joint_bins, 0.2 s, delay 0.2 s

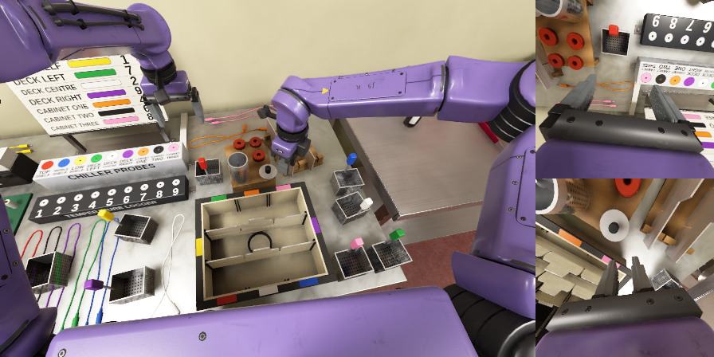R joints 119 31 60 106 88 84 -10, 465 -95 140, -1 0 -100, 78 -63 -1, 26. L joints 139 2 13 75 11 -78 35, 591 180 217, 0 0 -100, 0 100 0, 94. Torso joints 699. Base. Head -6 57. Camera 120 -7 622, 54 -5 -84, -10 -100 0

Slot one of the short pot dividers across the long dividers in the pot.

120 118 125 90 133 136 127 71 128 128 128 128 128 128 128 255 128 128 128 128 128 128
